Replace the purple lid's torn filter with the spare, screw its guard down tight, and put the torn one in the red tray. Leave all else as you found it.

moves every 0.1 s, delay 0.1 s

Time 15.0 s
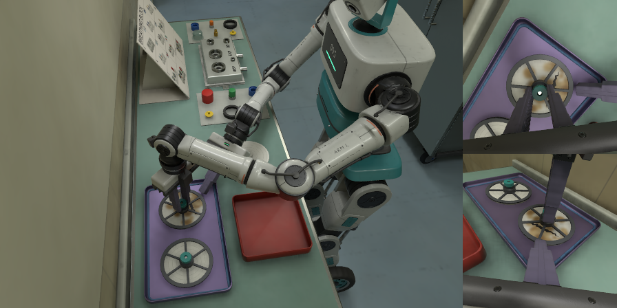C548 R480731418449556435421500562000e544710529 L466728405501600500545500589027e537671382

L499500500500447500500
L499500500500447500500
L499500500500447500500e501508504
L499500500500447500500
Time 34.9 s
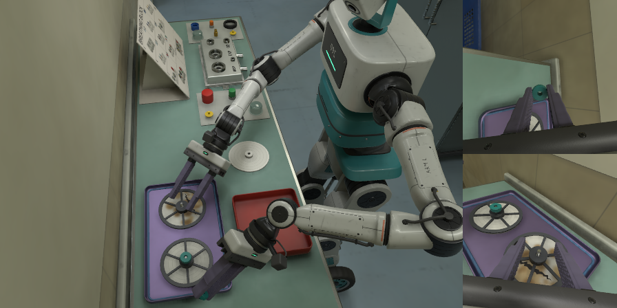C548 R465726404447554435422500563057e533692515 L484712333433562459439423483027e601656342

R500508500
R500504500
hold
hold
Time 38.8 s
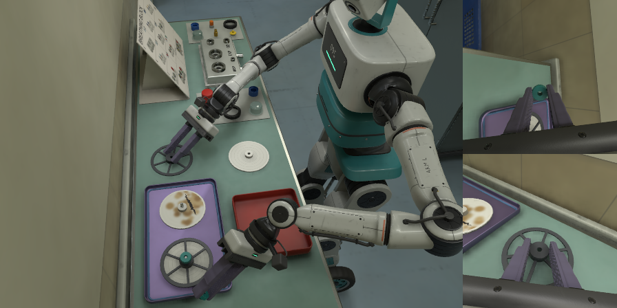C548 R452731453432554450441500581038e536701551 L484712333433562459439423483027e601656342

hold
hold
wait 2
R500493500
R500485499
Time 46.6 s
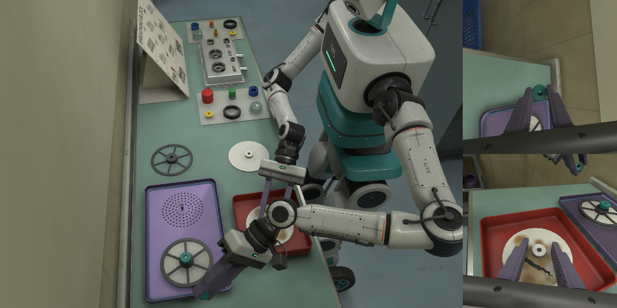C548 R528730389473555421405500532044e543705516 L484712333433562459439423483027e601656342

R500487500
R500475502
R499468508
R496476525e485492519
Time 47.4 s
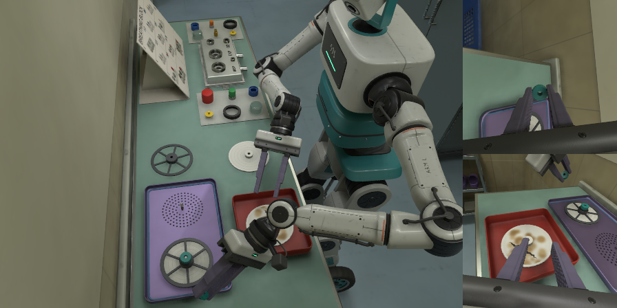C548 R525717410475556421405500531044e535702535 L484712333433562459439423483027e601656342

R491504551502499500500
R491504551502498499500
R491503551e502487555
R491503552501499499500
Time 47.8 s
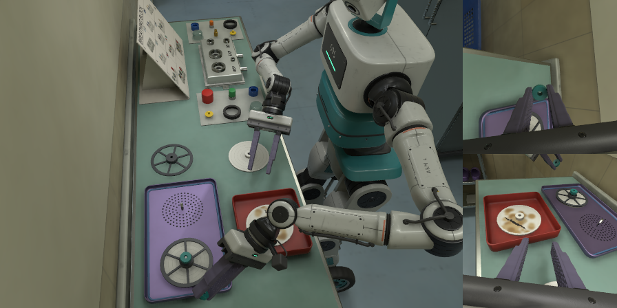C548 R522718433476558422404500529044e536699558 L484712333433562459439423483027e601656342

R491503551502499500500
R492503546502499500500
R493503540
R494502529501499499500
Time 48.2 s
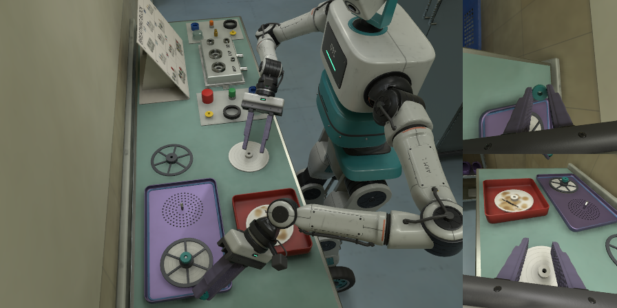C548 R518719453477559423404500528044e542692579 L484712333433562459439423483027e601656342

R497501518
R498501508
hold
hold
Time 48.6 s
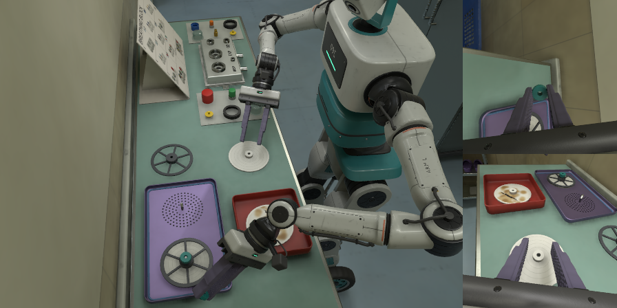C548 R518720458479560423404501527044e544690584 L484712333433562459439423483027e601656342

hold
R499503497
R497507494
R497514493
R498520494e501507495
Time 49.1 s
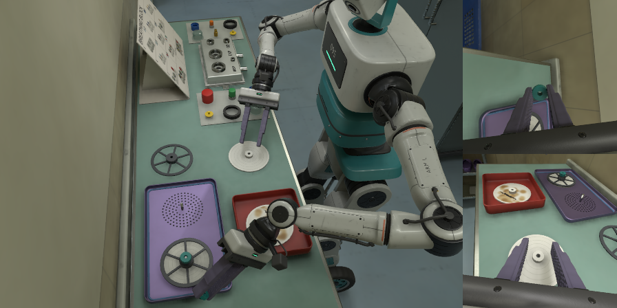C548 R517722456478560423404500527044e543692581 L484712333433562459439423483027e601656342

R499519497
R499515500
R500511500
R500508500
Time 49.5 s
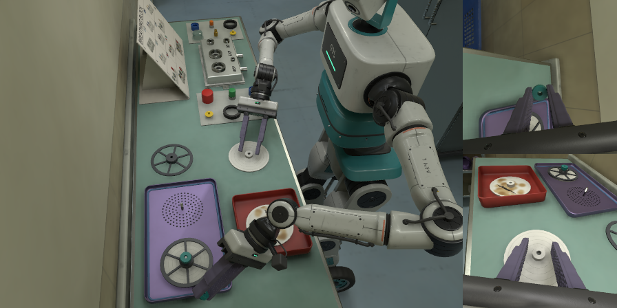C548 R516729455478560423404500527044e545694581 L484712333433562459439423483027e601656342

R500505500
hold
hold
R500500500500500500478
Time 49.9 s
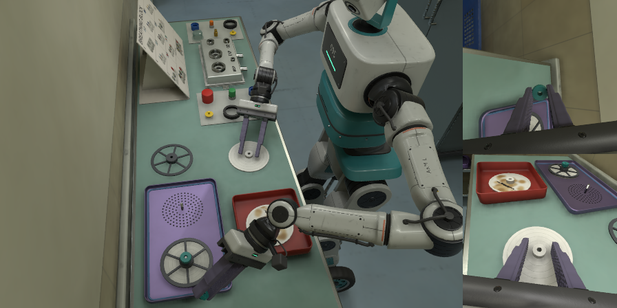C548 R516731455479560423404501527044e545695581 L484712333433562459439423483027e601656342

hold
hold
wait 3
R500499500
R500496500500500500494
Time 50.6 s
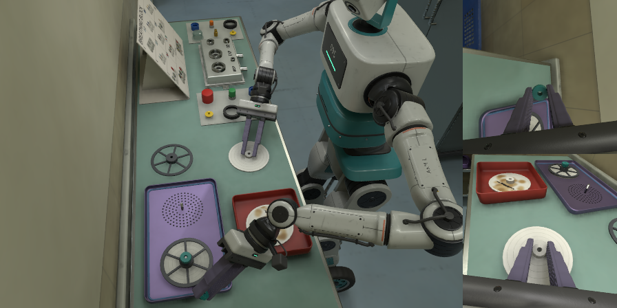C548 R516731455479560423404501527026e545695581 L484712333433562459439423483027e601656342

R500492500
R500487500
R500482500
R500479500
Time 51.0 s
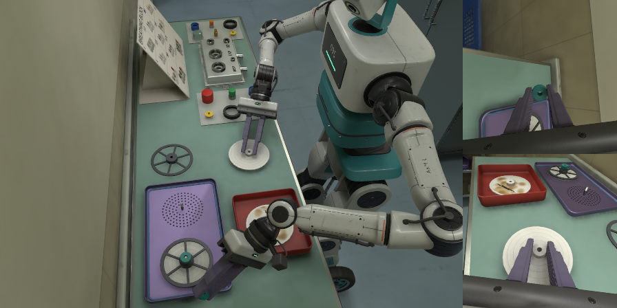C548 R516727455478560423404501527026e543693581 L484712333433562459439423483027e601656342

R500480500
R500484500
R500488500
R500494500
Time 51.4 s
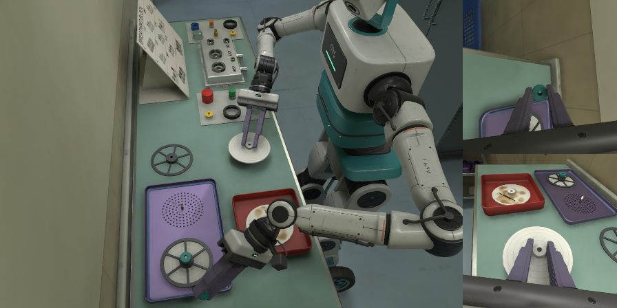C548 R516719455478560423404501527026e541690581 L484712333433562459439423483027e601656342

R500498500
hold
hold
R495500495500502500500
R489500488500503500500
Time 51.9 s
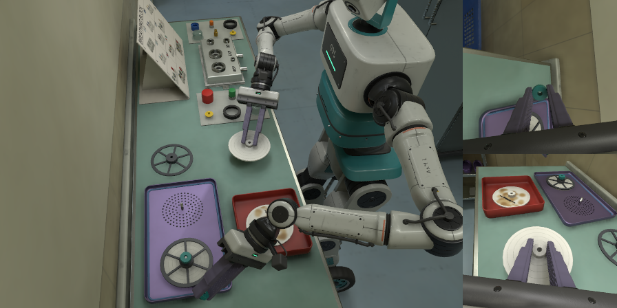C548 R516718455479560423404501527026e541690581 L484712333433562459439423483027e601656342

R479499478500506500500e486504474
R470498469500508500500
R465498463500510500500
R462498460500511501500
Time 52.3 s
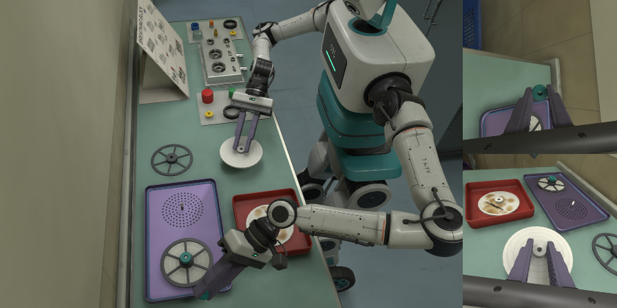C548 R506718444471560426407501536026e534693565 L484712333433562459439423483027e601656342

R460498460500511501500
R460498460500511501500
R460498460500511500500
R460497459500511500500
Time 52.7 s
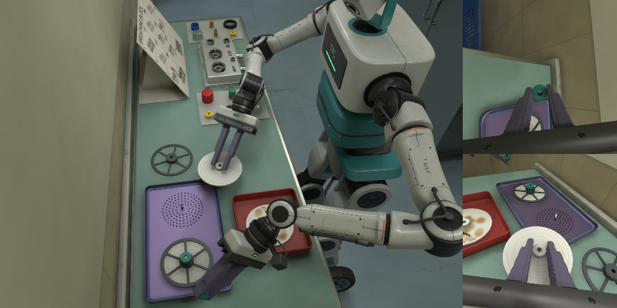C548 R488717427460561431414500551026e529693542 L484712333433562459439423483027e601656342

R461498459500511501500
R462498461499512501500
R466501465499511501500e502481452
R471504471500509501500e500475460
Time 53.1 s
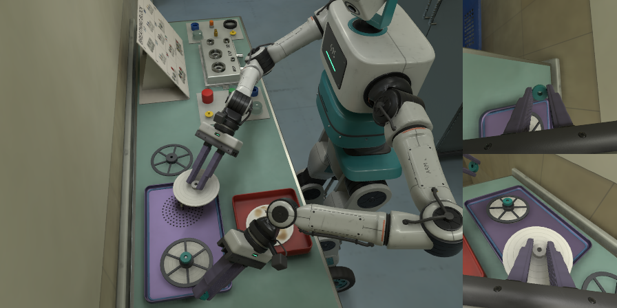C548 R471717410449561439424501565026e528687519 L484712333433562459439423483027e601656342

R482508483e499481477
R492511494e498490492
R498508499e499496500
hold
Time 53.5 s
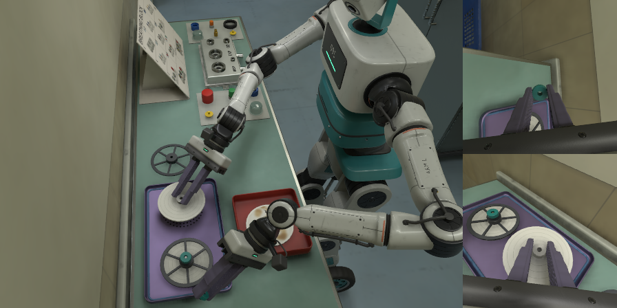C548 R464720403445560442428500569026e528681513 L484712333433562459439423483027e601656342

R500501500
hold
hold
R500502501
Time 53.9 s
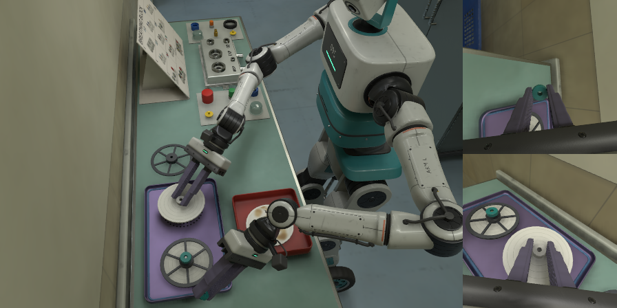C548 R464721403445560442428500569026e528681513 L484712333433562459439423483027e601656342

R500506501
R500509501
R500511500
R500513500
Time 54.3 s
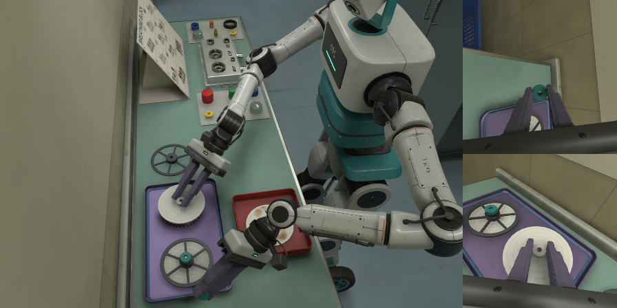C548 R464724403445560442428500569026e529682512 L484712333433562459439423483027e601656342

R500514500
R500513500
R500510500500500500518
R500505500
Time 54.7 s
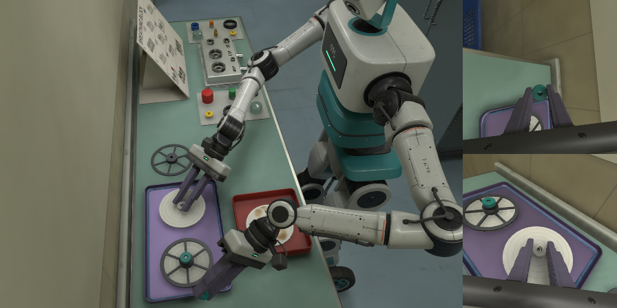C548 R464729403445560442428500569026e530685512 L484712333433562459439423483027e601656342

hold
hold
hold
hold
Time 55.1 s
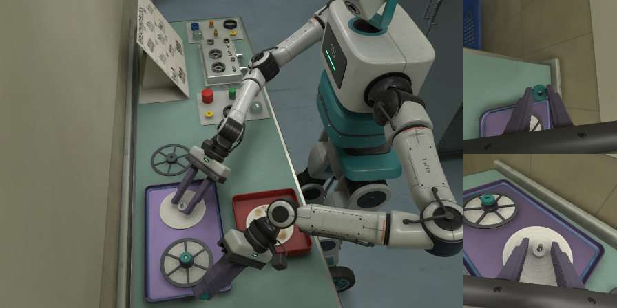C548 R464730403445560442427500569044e530685512 L484712333433562459439423483027e601656342

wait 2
R500493500
R500485500500500500512
R499473505500501500500
R497466513
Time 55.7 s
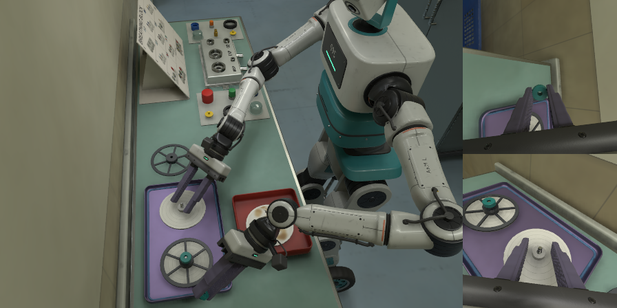C548 R464726403445560442428500569044e528683513 L484712333433562459439423483027e601656342

R493476530499503500500
R490492546499505501500
R488501554499506501500
R488504554499505501500
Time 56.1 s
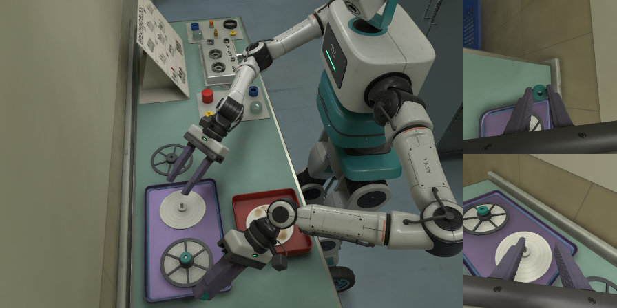C548 R461717419441559445431500573056e525684530 L484712333433562459439423483027e601656342

R488504554499505501500e500507547
R488504554499506501500e502505546
R489504551499505501500e505504542
R490504545499505501500e507504536
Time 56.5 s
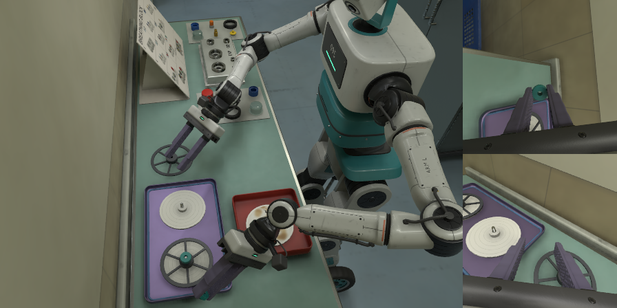C548 R457719442436557449438500578056e526687550 L484712333433562459439423483027e601656342

R493502533
R496502520500502500500
R498501509
hold
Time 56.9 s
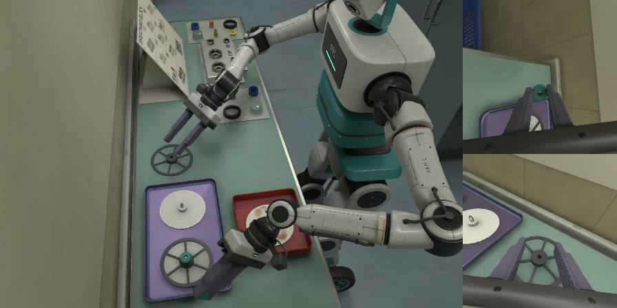C548 R454719455433556451441500581056e528687557 L484712333433562459439423483027e601656342

hold
R497503498
R494507496
R493514495
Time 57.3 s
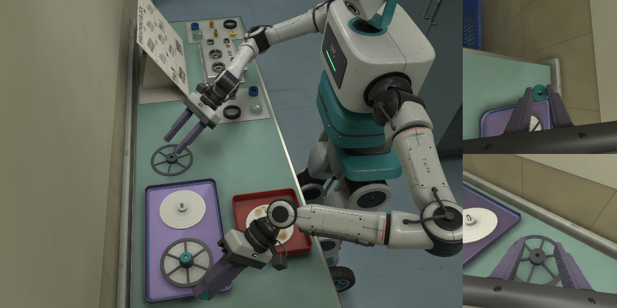C548 R454720455433556451441500581056e528687557 L484712333433562459439423483027e601656342

R495520496
R497520498
R499515499
R501511500
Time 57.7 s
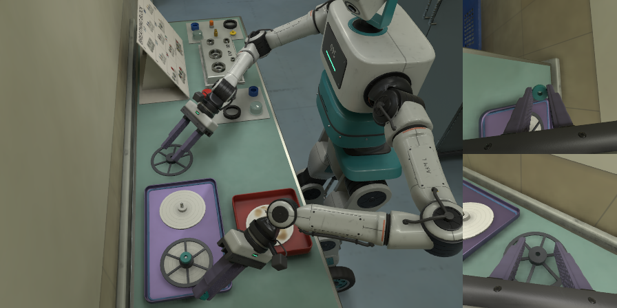C548 R451728453433556451441500581056e529691554 L484712333433562459439423483027e601656342

R500508500
R500505500
R500502500
hold
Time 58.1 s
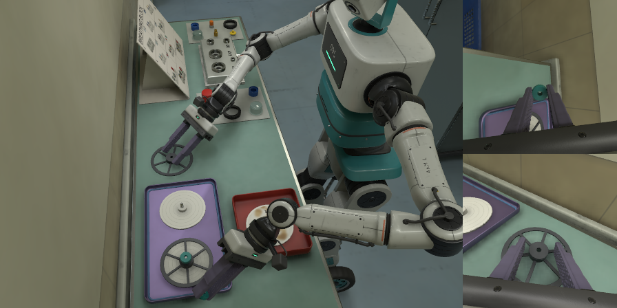C548 R451731453433556451441500581056e530692554 L484712333433562459439423483027e601656342

R500500500500500500476
hold
hold
hold
hold
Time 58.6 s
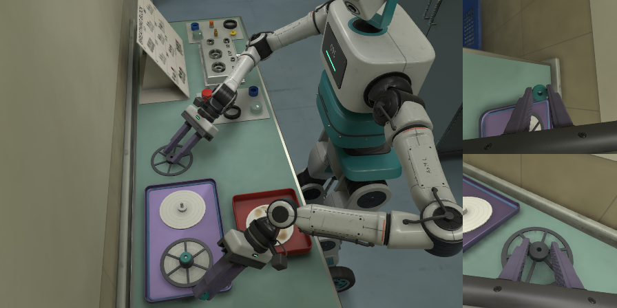C548 R451731453433556451441500581037e530692554 L484712333433562459439423483027e601656342

hold
R500499500
R500496500500500500493
R500492500500500500504
R500487501
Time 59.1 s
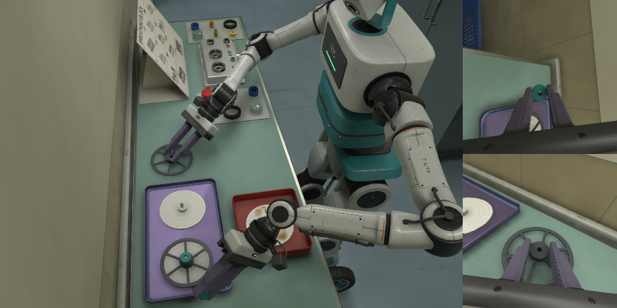C548 R452729453433556451441500581036e530691554 L484712333433562459439423483027e601656342

R499482501
R499479500
R500479499e494489501
R500483499e494489501
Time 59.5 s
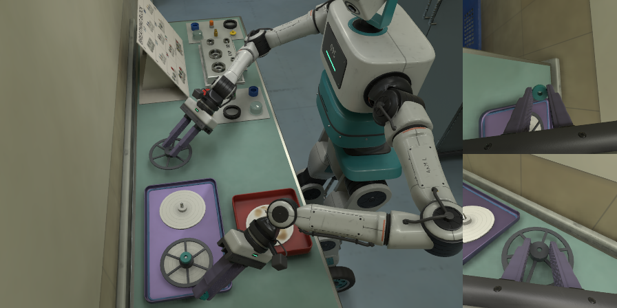C548 R451722454433556451441500581036e528689554 L484712333433562459439423483027e601656342

R500489500
R500494500
R500498500
hold
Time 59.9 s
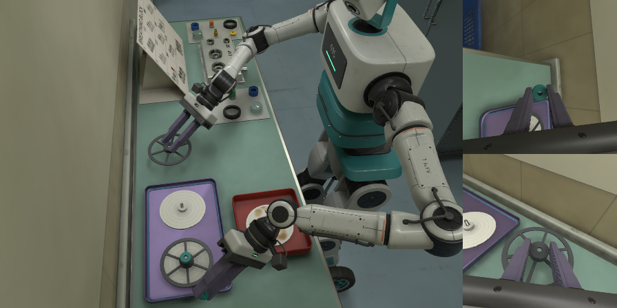C548 R451718453433556451441500581036e526686555 L484712333433562459439423483027e601656342

hold
R502500494500499500500
R504499486500498500500
R507499474500496500500
R511499463500494500500
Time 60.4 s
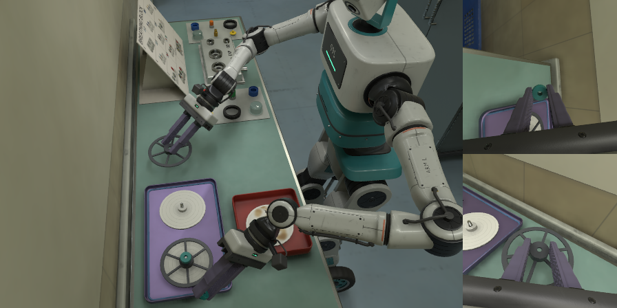C548 R452718451434556450440500580036e526686553 L484712333433562459439423483027e601656342

R514498453500493500500
R514497449500493500500
R515497448500492500500
R515498449500492500500e499490463
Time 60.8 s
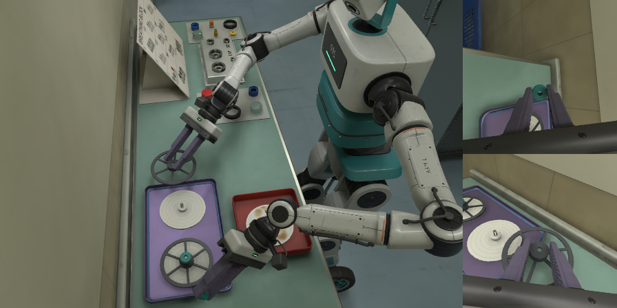C548 R458717428440557443431500573036e524684535 L484712333433562459439423483027e601656342

R515497450500492501500
R514499454500493501500
R510506465499495500500
R506513479499496500500
